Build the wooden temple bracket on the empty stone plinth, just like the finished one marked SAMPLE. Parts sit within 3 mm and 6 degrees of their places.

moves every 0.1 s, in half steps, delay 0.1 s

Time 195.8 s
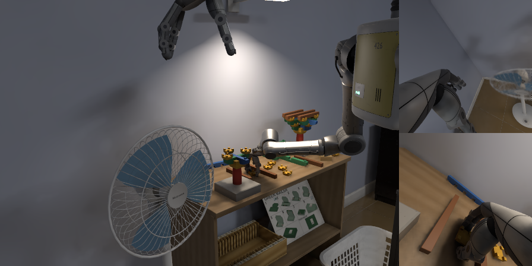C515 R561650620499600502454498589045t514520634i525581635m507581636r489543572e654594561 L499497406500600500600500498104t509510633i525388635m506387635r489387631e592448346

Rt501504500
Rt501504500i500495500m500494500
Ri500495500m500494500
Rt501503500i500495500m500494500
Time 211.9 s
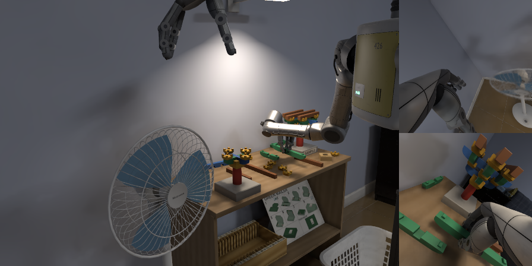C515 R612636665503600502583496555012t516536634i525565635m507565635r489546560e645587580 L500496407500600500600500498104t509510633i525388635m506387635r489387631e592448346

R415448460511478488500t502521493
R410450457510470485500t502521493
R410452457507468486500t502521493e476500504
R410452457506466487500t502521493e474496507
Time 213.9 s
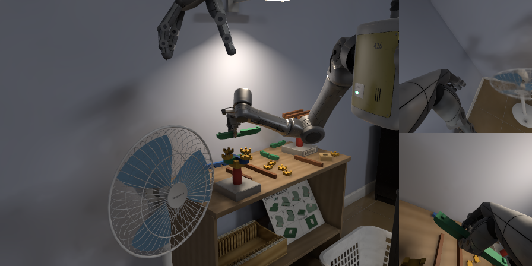C515 R536594606506599516475486596012t516536634i526565636m507565635r489546560e618586580 L499497406500600500600500498104t509510633i525388635m506387635r489387631e592448345

R485498410487464500500t502521493
R486498412489464499500t502521493m499488495
R487500415489466499500t502521493
R489502423489476499500t502521493
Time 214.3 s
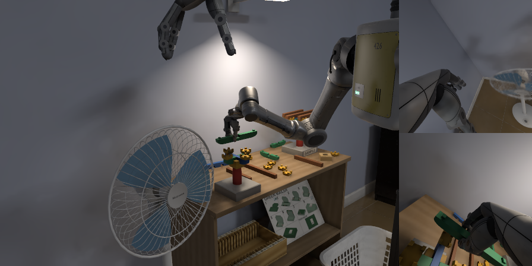C515 R532594587503599510450493587012t516536634i526565635m508565635r489546560e619588576 L499497406500600500600500498104t509510633i525388635m506387635r489387631e592448345

R491504433491486500500t502521493e485508477
R493508447494494499500t502521493e487506482
R496510464496498500500t502521493e490506484
R500506482t502521493e495506488
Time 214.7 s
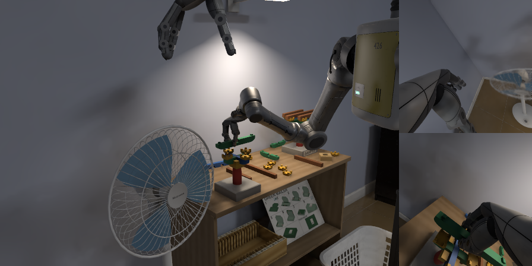C515 R530596573503600505443498582012t516536634i526564635m508565636r489546560e617590571 L499497406500600500600500498104t509510633i525388635m506387635r489387631e592448345

Rt502521493
R502498501t502521493m498488494
Rt502521493
Rt502521493
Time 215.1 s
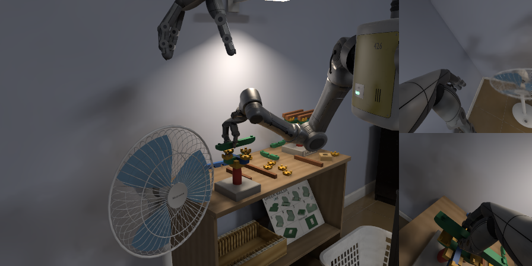C515 R530596572503600504442498582012t516536634i526564635m507564635r489546560e616591570 L499497406500600500600500498104t509510633i525388635m506387635r489387631e592448345

Rt502521493m500489495
Rt502521493
Rt502521493
Rt502521493
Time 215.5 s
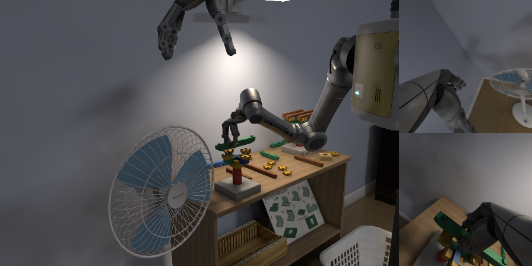C515 R530596572503600504442498582012t516536634i525564635m507564635r489546560e616591570 L499497406500600500600500498104t509510633i525388635m506387635r489387631e592448345

Rt502521493
Rt502521493
Rt502521493
R504498502t502521493
Rt502521493
R502498501t502521492i499491497
Rt502521492
R496496507t502521492
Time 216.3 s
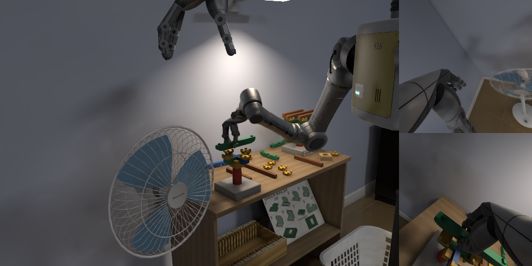C515 R530596572503600504443498582012t516536634i526564635m507564635r489546560e616591570 L499497406500600500600500498104t509510633i525388635m506387635r489387631e592448345

R487494518500498500500t502521493i498491497
R474494534499498502500t502521493
R461494552498498504500t502521493
R448494568498502504500t502521493
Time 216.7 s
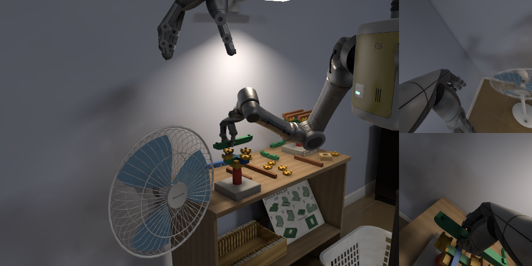C515 R527596576503600504442498581012t516536634i526564635m507564635r489546560e614590571 L499497406500600500600500498104t509510633i525388635m506387635r489387631e592448345

R438494579500508504500t502521493
R434494586501514503500t502521493e447468525
R433492585501518503500t502521493e439464523
R434488586502522501500t502521493e432460519
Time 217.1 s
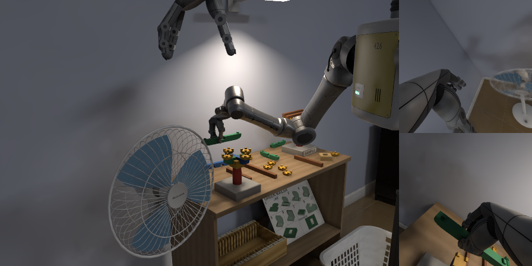C515 R514595591501600503446498584012t516536634i526564635m507564635r489546560e606585576 L499496406500600500600500498104t509510633i525388635m506387635r489387631e592448345

R436482587504524500500t502521493
R447498574505524498500t502521493
R462534553505522498500t502521493
R474572534505522498500t502521493
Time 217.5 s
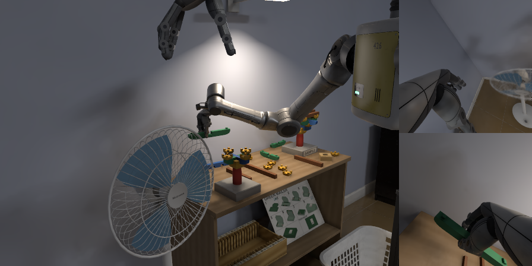C515 R500594609503600503460498592012t516536634i526564635m507564635r489546560e592576579 L499497406500600500600500498104t509510633i525388635m506387635r489387631e593448345

R478594521505522498500t502521492m499488494
R478602516503520499500t502521492
R477602515500516500500t503521493
R478602518500514500500t502521493e460486478
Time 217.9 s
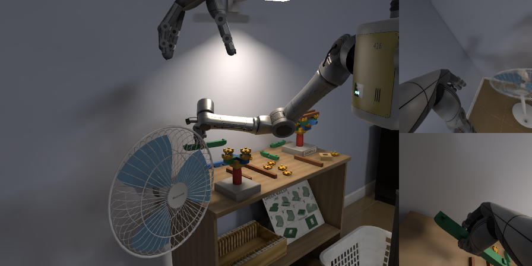C515 R495612615506600505475497597012t516536634i526564635m507564635r489546560e585576574 L499496406500600500600500498104t509510633i525388635m506387635r489387631e593448345

R478600518499512502500t502521493
R483592516496508503500t503521493
R487580512496502503500t503521493
R494562508498498504500t503521493
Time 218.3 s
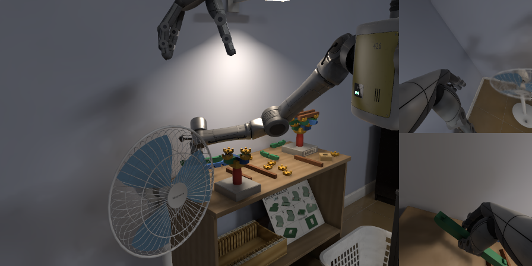C515 R489634619507600502483500599012t516535634i526564635m507564635r489546560e576572569 L499497406500600500600500498104t509510633i525388635m506387635r489387631e593448345

R498546504t503521493
R500534500t503521493
R501522498t503521493
R503516499t503521493
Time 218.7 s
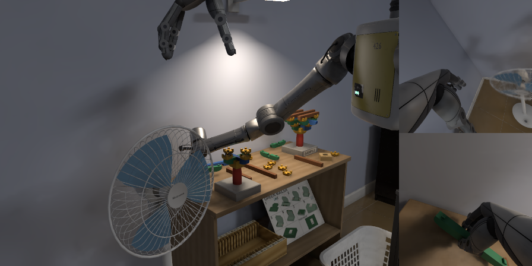C515 R488645620506600500482501598012t516535634i526564635m507564635r489546560e571569566 L499496406500600500600500498104t509510633i525388635m506387635r489387631e593448345

R503518499t503521493
R504514497t503521493
R504506497t503521492
R505502498t503521492
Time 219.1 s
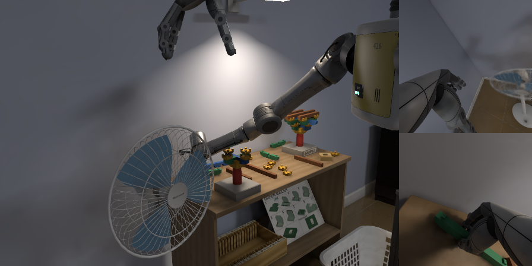C515 R488649620506600501482500598012t516535634i526564635m507564635r489546560e567567563 L499497406500600500600500498104t509510633i525388635m506387635r489387631e593448345

Rt503521493
Rt503521493
Rt503521493
Rt503521493
Rt503521493
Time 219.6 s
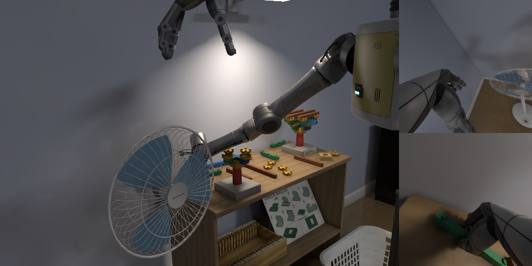C515 R488650620506600501482500598012t516535634i526564635m507564635r489546560e567567563 L499497406500600500600500498104t509510633i525388635m506387635r489387631e593448345

Rt503521492
R506494496t503521492
Rt503521493
R505496498t503521493
Rt503521493
hold
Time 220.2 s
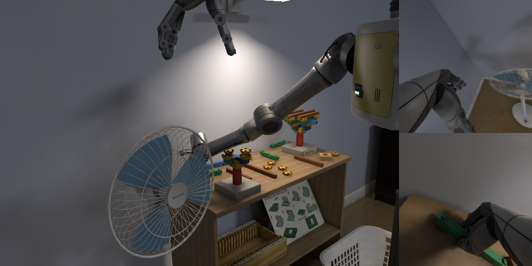C515 R488650620506600501482500598012t516535634i526564635m507564635r489546560e568568563 L499497406500600500600500498104t509510633i525388635m506387635r489387631e593448345

Rt502516495i499493498m499491496
Rt501506499i500498500m500497499
Rt500499500i500501500m500501500
hold
Ri500501500
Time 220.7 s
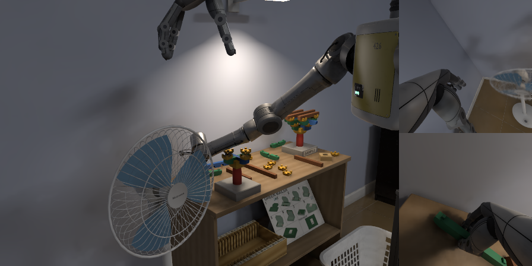C515 R488650620506600501482500598015t516534634i526565636m507565636r489546560e568568563 L499497406500600500600500498104t509510633i525388635m506387635r489387631e593448345

Rt500500499i500501500m500501500
Rt500498500i500503500m500503500
Rt499495500i500505500m500506500r500499503
Rt499496500r500498506
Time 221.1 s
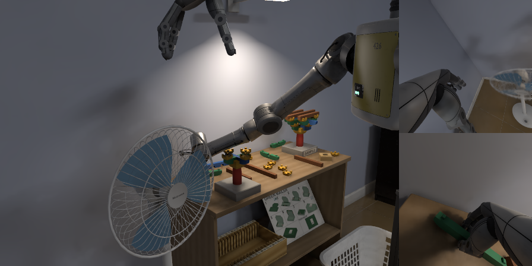C515 R488650620506600501482500598019t516532634i526568635m507568635r489546560e568568563 L499497406500600500600500498104t509510633i525388635m506387635r489387631e593448345

Rt500498500r500498508
R504494497r500499506
R504486497r500499505
R504472497
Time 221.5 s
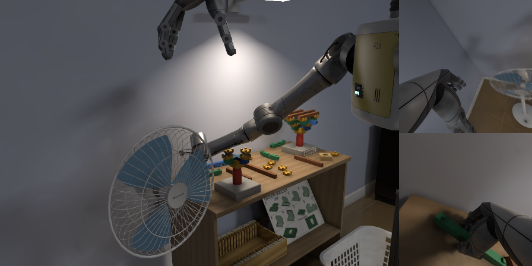C515 R488649619506600501482500598026t515529634i526571636m507572636r489544569e568568563 L499497406500600500600500498104t509510633i525388635m506387635r489387631e593448345

R505452498500496500500
R511436501499490497500
R530424506501486494500
R553420511502484492500
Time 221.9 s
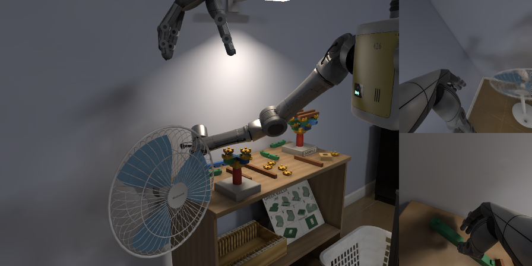C515 R489639619506600501478500598026t515529634i526571636m507572636r489543571e575572568 L499497406500600500600500498104t509510633i525388635m506387635r489387631e593448345

R575440520501488494500
R588466526497496496500e581524543
R586490530e574518535
R572504530
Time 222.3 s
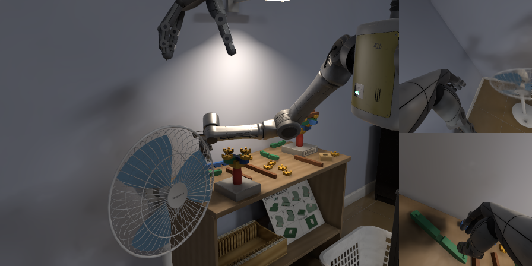C515 R505628624509600502472501596026t515529634i526571636m507572636r489543571e592578577 L499496406500600500600500498104t509510633i525388635m506387635r489387631e593448345

R554508523501502498500
R538506514
R521502506
R508498502500500500500
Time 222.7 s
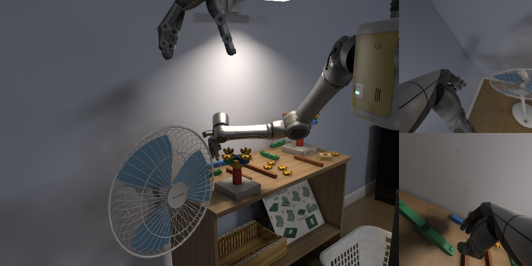C515 R515630628510599502473501596026t515529634i526571636m507572636r489543571e603581581 L499497407500600500600500498104t509510633i525388635m506387635r489387631e592448345

R503498499
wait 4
R500500500
hold
hold
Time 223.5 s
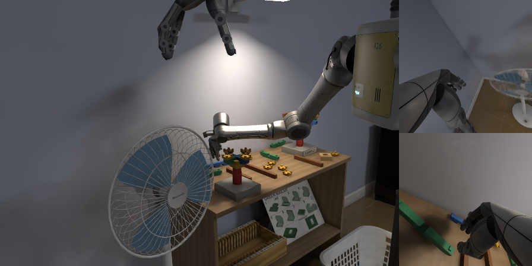C515 R515630629510599502473501596026t515529634i526571636m507572636r489543571e604581581 L499496406500600500600500498104t509510633i525388635m506387635r489387631e592448345

hold
B501501499
B506506497
B512513493
B519520489
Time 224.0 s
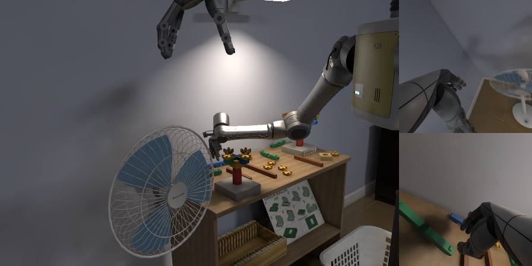C515 R515630628510600502473501596026t515529634i526571636m507572636r489543571e603581580 L498496407500600500600500497104t509510633i525388635m506387635r489387631e591448345

B525525485
B530531482
B535536478
B540541475
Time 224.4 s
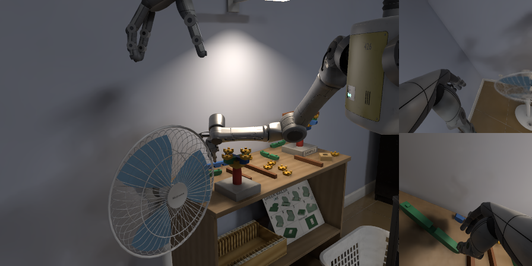C515 R510630623510599502478501597026t515529634i526571636m507572636r489543571e597581572 L483497402500600500600500492104t509510633i525388635m506387635r489387631e576449338

B544545473
B547548472
B549549471
B550550470
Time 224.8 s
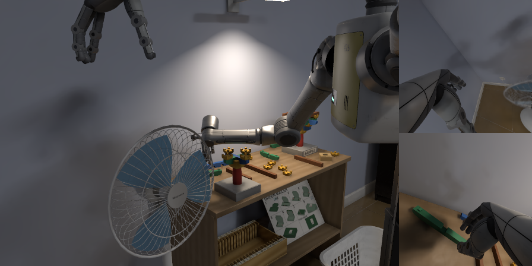C515 R504630615510599501486501599026t515529634i526571636m507572636r489543571e586581558 L459496397500600500599500484104t509510633i525388635m506387635r489387631e547448326

B550551470
B550551470
B548548471
B546546472
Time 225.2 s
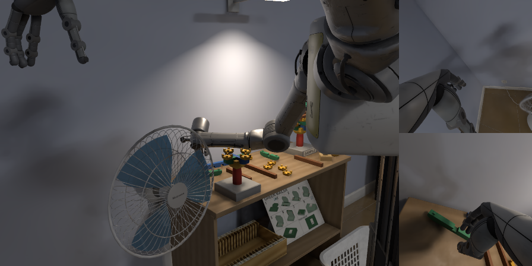C515 R495630607510599500494501600026t515529634i526571636m507572636r489543571e572581543 L430497394500600500597500476104t509510633i525388635m506387635r489387631e512448315

B543543474
B539540476
B534534479
B528529483
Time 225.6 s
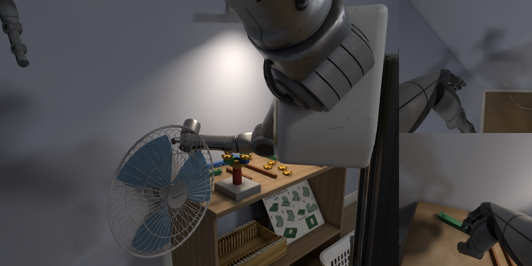C515 R487630601510599499502501600026t515529634i526571636m507572636r489543571e560581531 L407497393500600500595500468104t509510633i525388635m506387635r489387631e482448308

B522524486
B516518490
B510510494
B504504498
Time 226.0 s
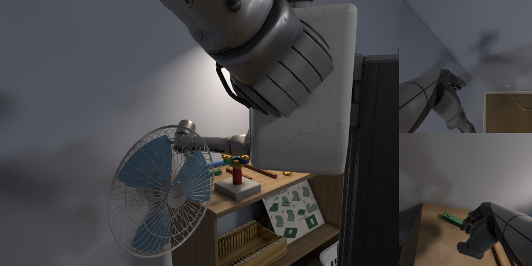C515 R483630598510599499506500600026t515529634i526571636m507572636r489543571e552581524 L395497393500600500594500465104t509510633i525388635m506387635r489387631e465448305

hold
hold
hold
hold
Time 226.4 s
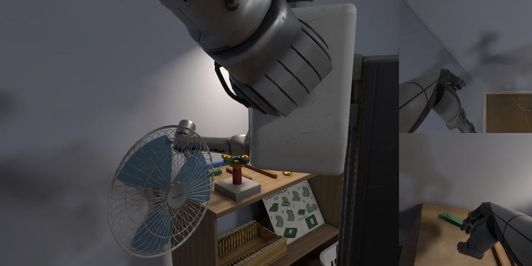C515 R484630598510599499506501600026t515529634i526571636m507572636r489543571e551581524 L396496394500600500594500465104t509510633i525388635m506387635r489387631e463448305

hold
hold
hold
hold
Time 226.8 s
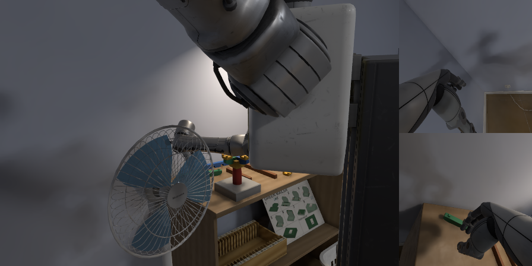C515 R483630598510599499506501600026t515529634i526571636m507572636r489543571e551581524 L395497394500600500594500465104t509510633i525388635m506387635r489387631e463448305

R504492506500498500500t500499500i500502500m499501500
R504488518501494498500
R507496535501488494500
R511510550500484491500 L501500498
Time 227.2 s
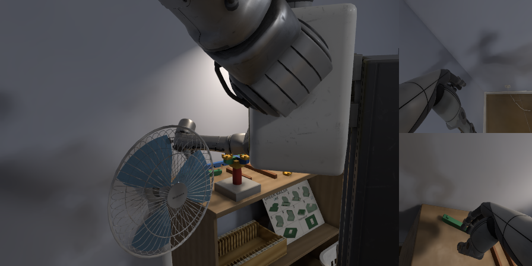C515 R484629601511599499503500600028t515529634i526573636m507573636r489543571e551580525 L395496394500600500594500465104t509510633i525388635m506387635r489387631e463448305

R513518563502480492500
R517522564502478492500
R517526555502478492500
R514526543503482495500
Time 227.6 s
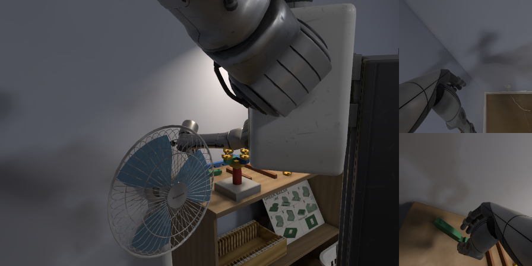C515 R487634614518598501488501599028t515528634i526573636m506573636r489543571e549575531 L395497394500600500594500465104t509510633i525388635m506387635r489387631e463448305

R512526526
R508520511503498499500
R504510502
R501502498
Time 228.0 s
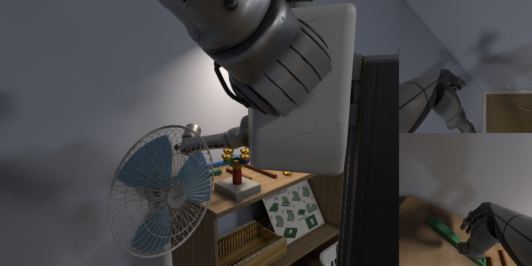C515 R488639619521598504483500598028t515528634i526573636m506573636r489543571e547573533 L395497394500600500594500465104t509510633i525388635m506387635r489387631e463448305

hold
hold
hold
R499506497500496500500
R497514496
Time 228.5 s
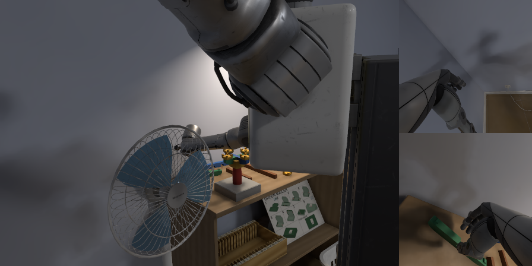C515 R488639619521598504482500598028t515528634i526573636m506573636r489543571e546573533 L395497394500600500594500465104t509510633i525388635m506387635r489387631e463448305

R497520496
R499524497
R501526498
R501522498
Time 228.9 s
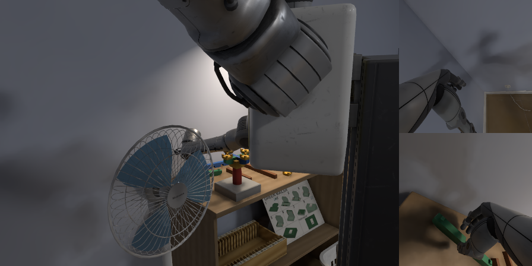C515 R488645619521598504481500598028t515528634i526573636m506573636r489543571e544573532 L395497394500600500594500465104t509510633i525388635m506387635r489387631e463448305

R501516498
R502510496
hold
hold
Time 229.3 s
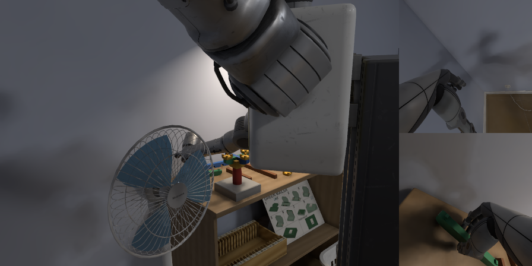C515 R487648619521598504481500598028t515528634i526573636m506573636r489543571e541573531 L395497394500600500594500465104t509510633i525388635m506387635r489387631e463448305

R503498499
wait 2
Rt500502500i500498500m500498500
Rt501505500i500494500m500495500
Rm500495500
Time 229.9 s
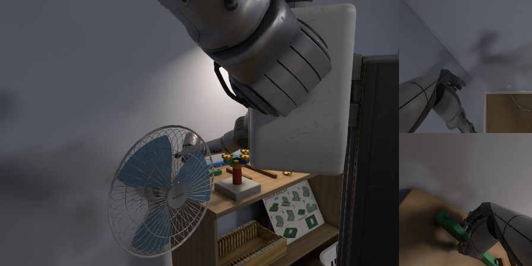C515 R488649619521598504481500598028t515529634i526573636m506573636r489543571e541573531 L395497394500600500594500465104t509510633i525388635m506387635r489387631e463448305

Rt501504500i500494500m500494500
Rt501504500i500494500m500494500
Ri500494500m500494500
Rt500501499i499498499m500499499
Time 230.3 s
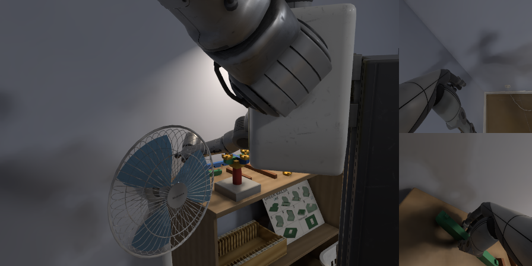C515 R488649619521598504481500598016t516534634i526566636m506566636r489543571e541573531 L395497394500600500594500465104t509510633i525388635m506387635r489387631e463448305

Rt501509497i499496498m500497498r500500499
Rt502518494i498493497m500494496r500500497
Rt502522493i498490497m500491496
R501492498t502520494r500500497
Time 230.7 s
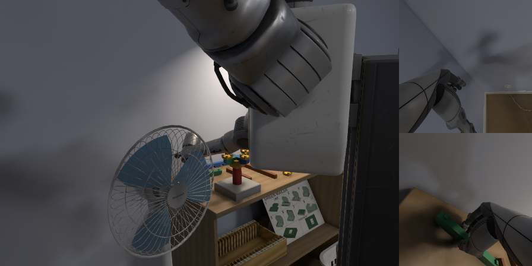C515 R488649619521598504481500598013t516535634i526564635m507565635r489543570e541573531 L395497394500600500594500465104t509510633i525388635m506387635r489387631e463448305

R501480498t502520494m499490496r500500497
R504468497t501519494i498489496r500500497
R502466496t501519493r500500497
R501470498t501519493r500501497
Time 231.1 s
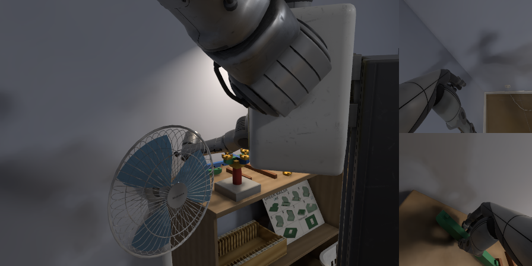C515 R488645619520598504481500598012t516536634i525564636m506565635r489543566e543573531 L395497394500600500594500465104t509510633i525388635m506387635r489387631e463448305

R501480498500498500500t501519493r500501497
Rt501519493
Rt501519493r500501498
Rt501519493
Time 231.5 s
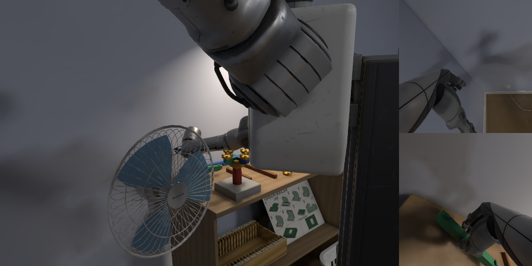C515 R488642619520598505480500598012t516535634i525564636m506564635r489544562e546573532 L395497394500600500594500465104t509510633i525388635m506387635r489387631e463448305

Rt501519493r500501499
Rt501519493r500502499
Rt501519493
Rt501519493
R502494496t501519494m500491496
R506484492500498500500t501519494
R513470487500494500500t501519494
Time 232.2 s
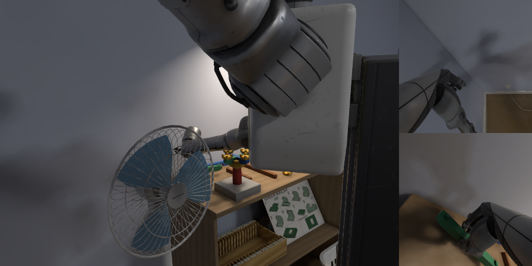C515 R488641619520598504480500598013t516535634i525564635m507564635r489547560e546573532 L395497394500600500594500465104t509510633i525388635m506387635r489387631e463448305

R525454477500488500500t501520493i499490496e566504506
R535440466500484500500t500520493e586502507
R544428457501480498500t500520493
R548418453501478498500t500520494
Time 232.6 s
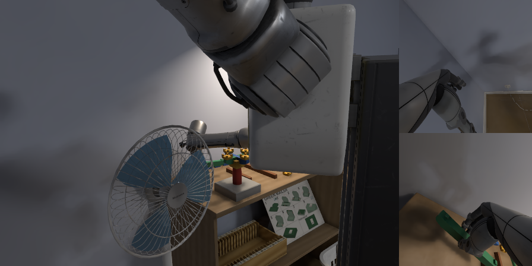C515 R493631614520598507471499596012t516535634i526564635m507564635r489547560e559575533 L395497394500600500594500465104t509510633i525388635m506387635r489387631e463449305

R548416450501478498500t500520494
R547416447500476500500t500520493
R546418445498476499500t500520493i498491497
R543418441498478499500t500520493e580466505
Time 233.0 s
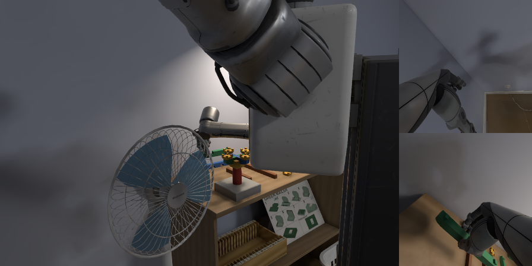C515 R503614603518598512455498589012t516535634i526564635m507564635r489547560e581572532 L395497394500600500594500465104t509510633i525388635m506387635r489387631e463449305

R540418439501478498500t500520493
R539422437500480500500t500520493
R540426435498488499500t500520493
R545432433t500520493
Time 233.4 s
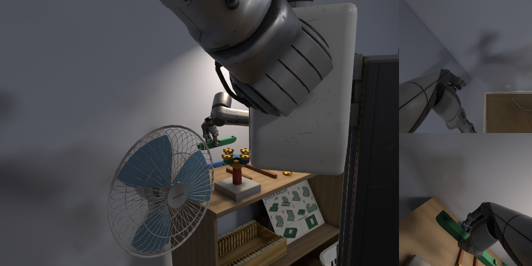C515 R511598591517597515442497582012t516535634i526564635m507564635r489547560e598566532 L395497394500600500594500465104t509510633i525388635m506387635r489387631e463448306

R556456434t500520493
R566484435497500501500t500520493
R564504440t500520493
R554514451t500520493
